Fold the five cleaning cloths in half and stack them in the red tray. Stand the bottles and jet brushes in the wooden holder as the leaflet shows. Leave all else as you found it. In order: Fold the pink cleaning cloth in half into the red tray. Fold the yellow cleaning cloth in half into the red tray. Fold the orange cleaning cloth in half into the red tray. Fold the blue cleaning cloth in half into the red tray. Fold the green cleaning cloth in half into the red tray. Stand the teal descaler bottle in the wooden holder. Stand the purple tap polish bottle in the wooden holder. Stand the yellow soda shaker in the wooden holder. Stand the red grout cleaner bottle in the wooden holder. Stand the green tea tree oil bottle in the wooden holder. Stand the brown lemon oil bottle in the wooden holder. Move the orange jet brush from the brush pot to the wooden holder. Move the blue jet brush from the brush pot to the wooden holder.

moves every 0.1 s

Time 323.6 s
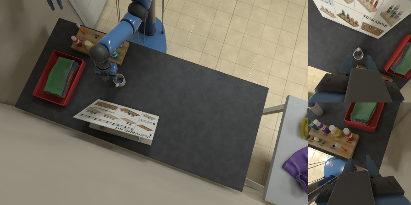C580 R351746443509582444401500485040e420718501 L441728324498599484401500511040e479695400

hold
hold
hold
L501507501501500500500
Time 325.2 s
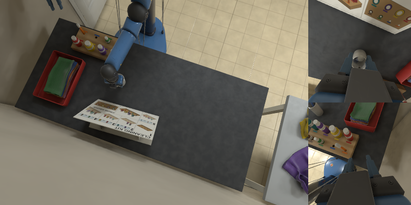C580 R351746443509582444401500485040e419718501 L442768328500600500401500512040e479693397

hold
hold
hold
L500499501500500500460
hold
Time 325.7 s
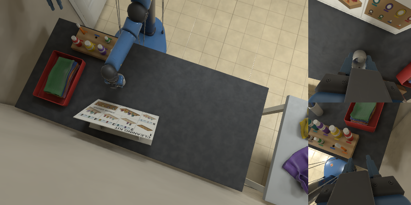C580 R351746443509582444401500485040e419718501 L442769328500600499401500512040e479693397

hold
L501500500
hold
hold
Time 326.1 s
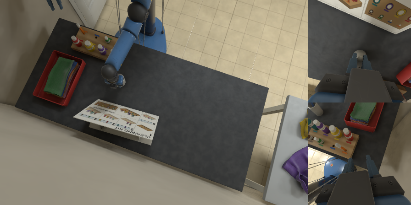C580 R351746443509582444401500485040e419718501 L443769328500600499401500512016e480693397

hold
hold
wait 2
L500494499
L500487497
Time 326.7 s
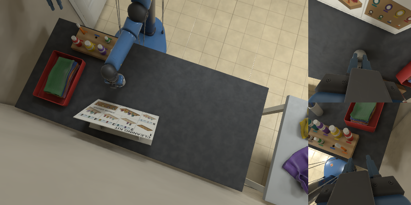C580 R351746443509582444401500485040e419718501 L443768328500600499401500512016e480693397

L499479494
L499473493
L499469492
L499466492
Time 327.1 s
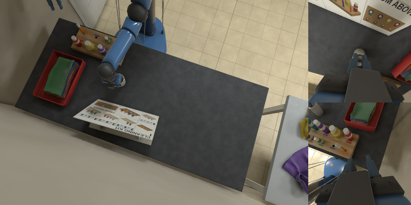C580 R351746443509582444401500484040e419718501 L442755324500600499401500512016e479692396

L498464495
L496465500500501500500
L494469506496506501500
L492473511493511501500
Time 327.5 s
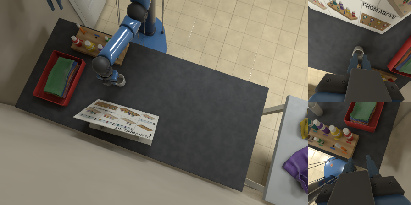C580 R351746443509582444401500484040e419718501 L440740325498600495402499518016e479692396

L490476518491513502500
L488477522491514502500
L487481526492513502500
L486484528493512502500
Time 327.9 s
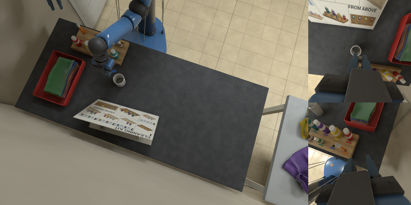C580 R351746443509582444401500484040e419718501 L435731335493598483407500537016e480700407

L486488530493512503500
L486490530493512505500
L486492531493513506500
L485493532493514506500
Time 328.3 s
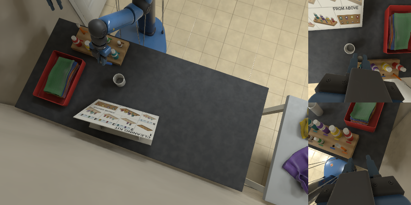C580 R351746443509582444401500484040e419718501 L428726349481595474417498555016e483707418

L485494533493513506500
L485495534494513505500
L485496534494512505500
L485497533494512506500
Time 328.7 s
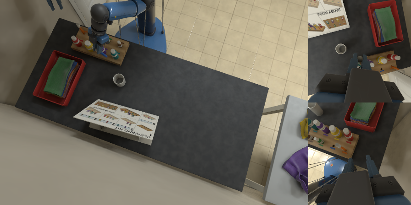C580 R351746443509582444401500484040e419718501 L422724364468590470429498570016e488713430

L485497533494513506500
L485497534494513506500
L485498534494513505500
L485499534495512505500
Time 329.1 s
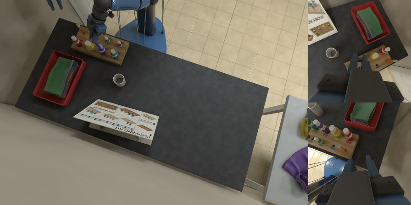C580 R351746443509582444401500484040e419718501 L415723380454583469444500583016e494716440

L485500535497510504500
L486501535499509502500
L486502535500509501500
L485503535500509501500
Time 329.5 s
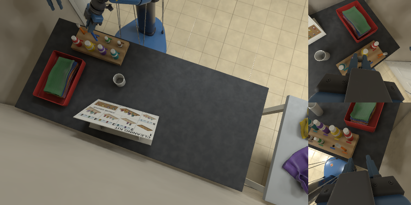C580 R351746443509582444401500485040e419718501 L409724396447581475457500590016e498717446

L485504534500509501500
L485506534500510501500
L485510533500511501500
L485514531500510501500
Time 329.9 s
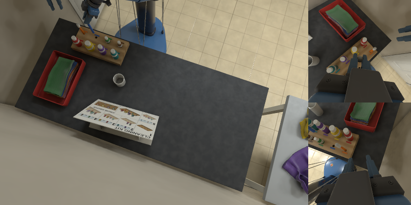C580 R351746443509582444401500485040e419718501 L403727411443580483471500596016e500718449

L487521524500506501500
L489528516
L492532509
L495534504
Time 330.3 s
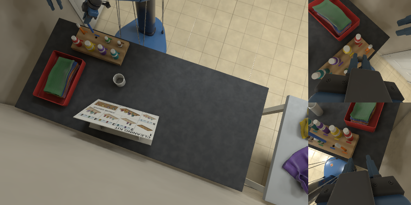C580 R351746443509582444401500485040e419718501 L398740417442580485474500597016e504718451

L498533501
L499528500
L500522500
L500516500
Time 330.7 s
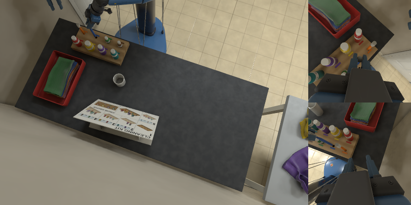C580 R351746443508582444401500485040e419718501 L398752417442580485474500597016e506718452

L500508500
hold
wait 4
L499499500
hold
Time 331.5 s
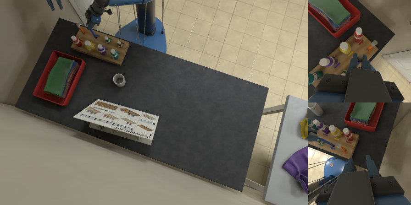C580 R351746443509582444401500485040e419718501 L397753417442580485474500597016e506718452

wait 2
L501500500
L502502501
L502504502
L501504502
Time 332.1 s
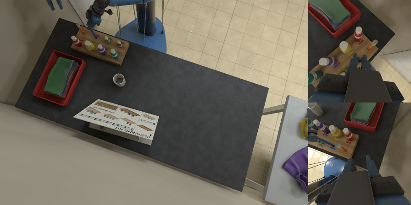C580 R351746443509582444401500485040e419718501 L398754418442580485474500597016e507718452

L500504501
L500504500
L500504500
L500504500
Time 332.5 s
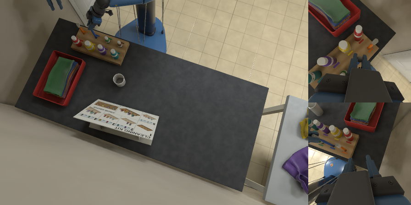C580 R351746443509582444401500485040e419718501 L398756418442580485474500597016e507718452

L501504500
L501504500
L500504500
L500504500
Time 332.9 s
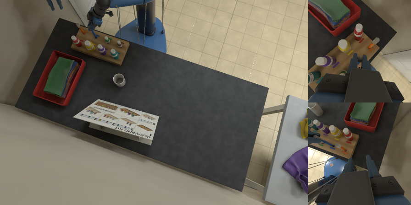C580 R351746443509582444401500485040e419718501 L398758418442580485474500597016e508718452

L500503500
L500504500
L500504500
L501504500
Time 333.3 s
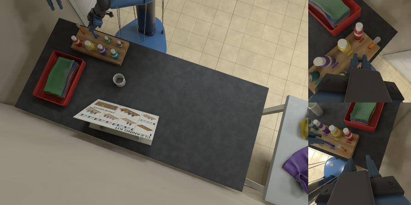C580 R351746443509582444401500485040e419718501 L398760418442580485474500597016e508718452

L501504500
L500504500
L500504500
L500503501
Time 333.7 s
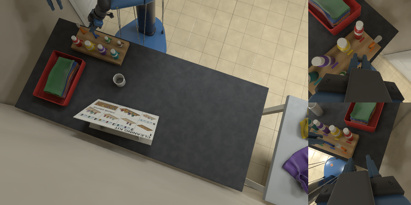C580 R351746443509582444401500485040e419718501 L398762418442580485474500597016e508718452

L500504501
L500504500
L500503500
hold
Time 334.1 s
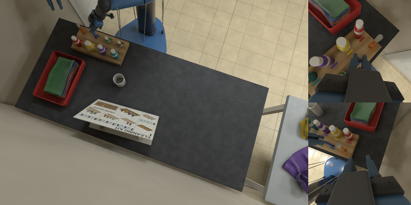C580 R351746443509582444401500485040e419718501 L398763418442580485474500597016e508718452

hold
L500501500500500500524
hold
hold
hold
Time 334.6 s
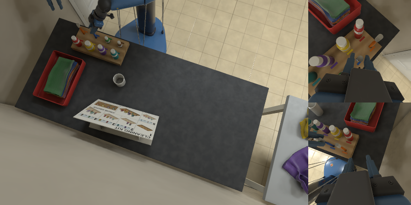C580 R351746443509582444401500485040e419718501 L398764418442580484474500597038e508718452

L500499500
hold
L502495500
L503488501
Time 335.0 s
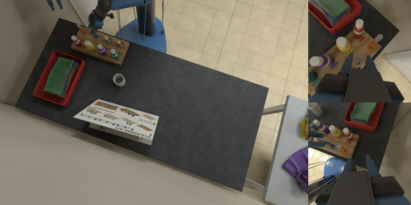C580 R351746443509582444401500485040e419718501 L398763418442580484474500597040e508718452

L505480502500500500503
L508471503
R500500500500500500506 L513465501500500500510
L518464499
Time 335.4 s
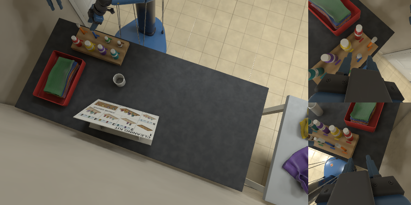C580 R351746443509582444401500485040e419718501 L402751418442580484474500597050e511718453

R500499500500500500512 L527469495500500500507
L535478489500499500500
R501500500500500500506 L540485486500498500507
R501500500 L543489485500496499500
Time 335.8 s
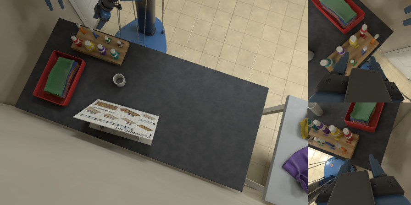C580 R351746443509582443401500484058e419718501 L414741415442580484473500596063e519718458

R500500500500500500506 L543491484500495499506
L543492484500495500500
R500500501500500500507 L543493483500496499506
L543493483500496499500
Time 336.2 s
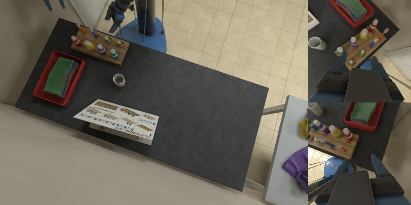C580 R351746443509582443401500484071e419718501 L436736407444580480467500594076e526715467

R500500500500500500506 L543494483500495499506
L543495483500496499500
R500499500500500500506 L541495484500496500505
L538496485500496500500
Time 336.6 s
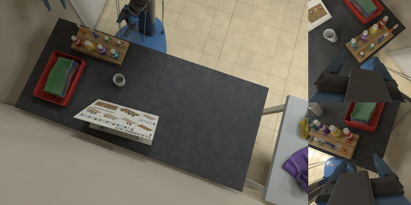C580 R351746443509582443401500484083e419718501 L455733399445580477461499592087e523713478

R500500500500500500506 L531497487500497499500
L523498490500498499500
L515499493
hold
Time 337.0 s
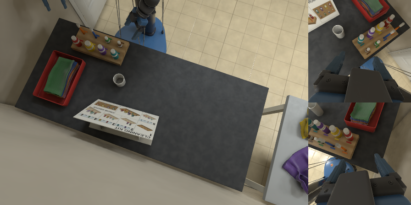C580 R351746443509582443401500484089e419718501 L465732395446581476458500591087e517713481

L501500499500499500503
hold
hold
hold
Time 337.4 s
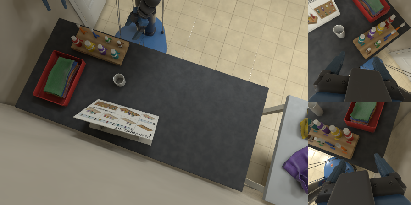C580 R351746443509582443401500484089e420718501 L466732395446581475458500591087e517713481

hold
hold
hold
hold
